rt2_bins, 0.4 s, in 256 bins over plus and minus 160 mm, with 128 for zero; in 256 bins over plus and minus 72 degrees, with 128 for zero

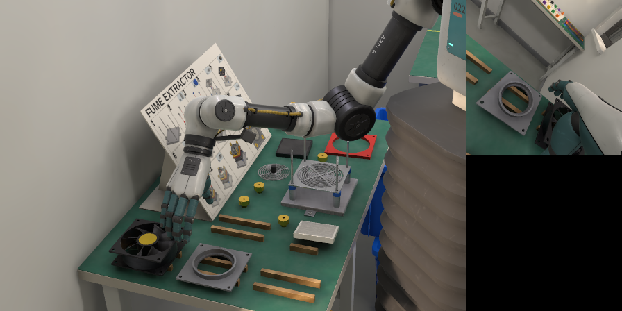R 517 -223 87, 5 1 -100, 66 75 4, 96, tips 15 -26 115, 22 120 115, 4 121 116, -13 121 113, -29 118 91. Base. Camera 833 861 893, -30 -81 -50, -92 38 -6

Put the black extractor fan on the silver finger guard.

0 187 110 116 127 126 125 0 128 128 128 128 128 128 128 128 128 128 128 128 128 128 128 128 128 128
